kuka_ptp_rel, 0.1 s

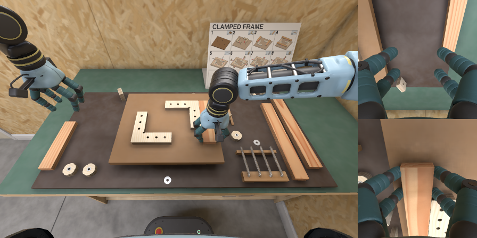R joints 111 36 -117 115 100 -70 -16, 407 -106 78, 0 0 -100, 0 100 0, 38, tips 19 -27 130, 19 27 131, -19 27 131, -19 -27 131. L joints 119 70 -107 104 102 -98 -57, 447 347 198, 0 0 -100, 0 100 0, 54, tips 19 35 131, 19 -35 131, -19 -35 131, -19 35 131. Torso joints 685. Base. Head 0 52. Camera 129 1 528, 61 0 -79, 0 -100 0

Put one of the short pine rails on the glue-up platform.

R: PTP_REL {A1 -0.06, A2 0.03, A3 -0.05, A4 -0.03, A5 -0.06, A6 0.04, A7 -0.05}
R: GRIP(25.0)
R: SET_thumb({thumb_x 0.0, thumb_y -18.6, thumb_z 6.3})
R: SET_index({index_x 0.0, index_y 28.0, index_z 12.0})
R: SET_middle({middle_x 0.0, middle_y 29.1, middle_z 13.0})
R: SET_ring({ring_x 0.0, ring_y -29.1, ring_z 13.0})
L: GRIP(55.0)
